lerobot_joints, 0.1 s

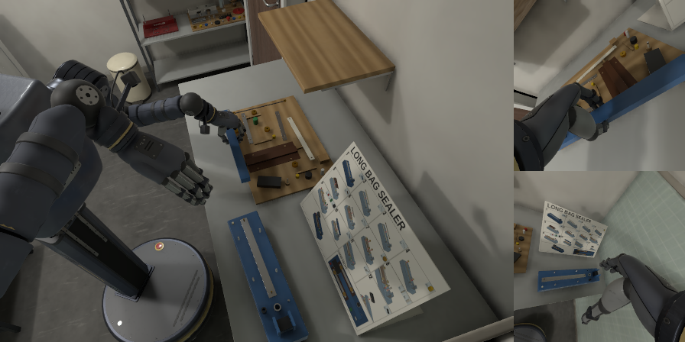R joints 116 15 -82 111 81 -98 94, 440 30 438, 0 0 -100, 100 0 0, 96, tips 15 -12 123, 21 106 124, 4 106 125, -13 107 122, -28 104 102. L joints -26 25 28 130 17 -79 29, 347 448 88, 0 0 -100, -83 -56 0, 26, tips 15 -26 124, 24 -67 125, 6 -67 125, -10 -43 56, -22 -42 51. Torso joints 809. Camera 728 -245 931, -24 55 -80, 95 30 -8
{"right_j1.pos": 115.6, "right_j2.pos": 15.5, "right_j3.pos": -82.3, "right_j4.pos": 110.6, "right_j5.pos": 81.3, "right_j6.pos": -98.1, "right_j7.pos": 93.8, "right_grip.pos": 100, "right_thumb_x.pos": 14.9, "right_thumb_y.pos": -12.0, "right_thumb_z.pos": 123.1, "right_index_x.pos": 21.1, "right_index_y.pos": 105.6, "right_index_z.pos": 124.2, "right_middle_x.pos": 3.9, "right_middle_y.pos": 106.3, "right_middle_z.pos": 125.3, "right_ring_x.pos": -12.5, "right_ring_y.pos": 106.7, "right_ring_z.pos": 121.6, "right_little_x.pos": -28.1, "right_little_y.pos": 104.4, "right_little_z.pos": 102.2, "left_j1.pos": -25.6, "left_j2.pos": 25.1, "left_j3.pos": 27.5, "left_j4.pos": 129.9, "left_j5.pos": 16.8, "left_j6.pos": -79.2, "left_j7.pos": 29.3, "left_grip.pos": 27, "left_thumb_x.pos": 14.9, "left_thumb_y.pos": -26.1, "left_thumb_z.pos": 123.9, "left_index_x.pos": 24.0, "left_index_y.pos": -66.8, "left_index_z.pos": 125.2, "left_middle_x.pos": 6.0, "left_middle_y.pos": -67.1, "left_middle_z.pos": 124.5, "left_ring_x.pos": -10.2, "left_ring_y.pos": -43.4, "left_ring_z.pos": 55.9, "left_little_x.pos": -21.9, "left_little_y.pos": -41.5, "left_little_z.pos": 51.2, "t1.pos": 808.9}

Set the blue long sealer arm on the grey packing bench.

{"right_j1.pos": 115.6, "right_j2.pos": 15.6, "right_j3.pos": -82.3, "right_j4.pos": 110.7, "right_j5.pos": 81.3, "right_j6.pos": -98.1, "right_j7.pos": 93.8, "right_grip.pos": 100, "right_thumb_x.pos": 14.9, "right_thumb_y.pos": -12.0, "right_thumb_z.pos": 123.1, "right_index_x.pos": 21.1, "right_index_y.pos": 105.6, "right_index_z.pos": 124.3, "right_middle_x.pos": 3.9, "right_middle_y.pos": 106.3, "right_middle_z.pos": 125.3, "right_ring_x.pos": -12.6, "right_ring_y.pos": 106.7, "right_ring_z.pos": 121.6, "right_little_x.pos": -28.2, "right_little_y.pos": 104.3, "right_little_z.pos": 102.2, "left_j1.pos": -35.2, "left_j2.pos": 20.0, "left_j3.pos": 30.8, "left_j4.pos": 134.9, "left_j5.pos": 16.7, "left_j6.pos": -74.1, "left_j7.pos": 27.9, "left_grip.pos": 12, "left_thumb_x.pos": 19.1, "left_thumb_y.pos": -58.5, "left_thumb_z.pos": 111.1, "left_index_x.pos": 21.6, "left_index_y.pos": -49.4, "left_index_z.pos": 119.5, "left_middle_x.pos": 5.2, "left_middle_y.pos": -51.8, "left_middle_z.pos": 118.2, "left_ring_x.pos": -10.5, "left_ring_y.pos": -42.9, "left_ring_z.pos": 56.0, "left_little_x.pos": -21.2, "left_little_y.pos": -40.7, "left_little_z.pos": 52.1, "t1.pos": 809.1}
